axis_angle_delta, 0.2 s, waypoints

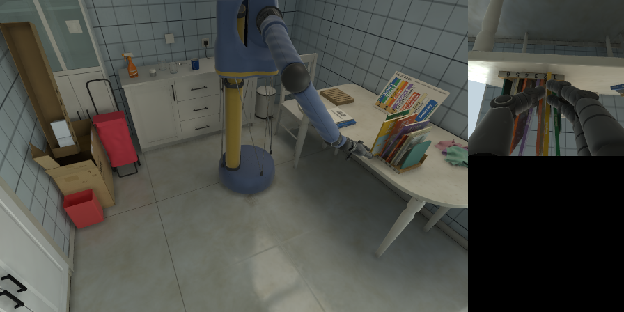R 685 -629 825, 79 36 -49, -41 91 0, 0, tips 0 -12 176, 15 9 178, -15 12 178. Base. Camera -89 -1807 1754, -2 77 -64, 100 3 1

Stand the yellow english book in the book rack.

position: 4.0 1.9 -3.0; rotation: -0.08 -0.92 -0.39 0.8; thumb: 0.0 0.5 -0.1; index: 0.0 -0.5 -0.1; middle: 0.0 -0.4 0.0
base: 0.0 0.0 0.0
